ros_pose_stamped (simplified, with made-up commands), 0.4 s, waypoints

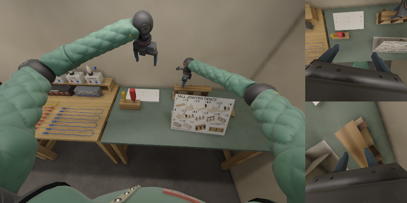R 987 -224 190, 1 0 -100, 95 -32 1, 49. L 768 83 523, 26 0 -97, -26 -96 -7, 100. Base. Camera 149 5 860, 67 4 -74, 7 -100 0
right_pose: {position: {x: 0.9873, y: -0.2242, z: 0.1903}, orientation: {x: 0.813, y: 0.583, z: 0.002, w: 0.002}}
right_gripper: {position: 0.0487}
left_pose: {position: {x: 0.7676, y: 0.0835, z: 0.5234}, orientation: {x: -0.982, y: 0.136, z: -0.130, w: 0.019}}
left_gripper: {position: 0.0997}
base: {forward: 0.0000, left: 0.0000, turn_left: 0.000}

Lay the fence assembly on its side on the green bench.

right_pose: {position: {x: 0.9894, y: -0.2416, z: 0.1918}, orientation: {x: 0.938, y: 0.346, z: 0.002, w: 0.000}}
right_gripper: {position: 0.0897}
left_pose: {position: {x: 0.7698, y: 0.0835, z: 0.5216}, orientation: {x: -0.982, y: 0.135, z: -0.129, w: 0.019}}
base: {forward: -0.0002, left: 0.0000, turn_left: 0.000}
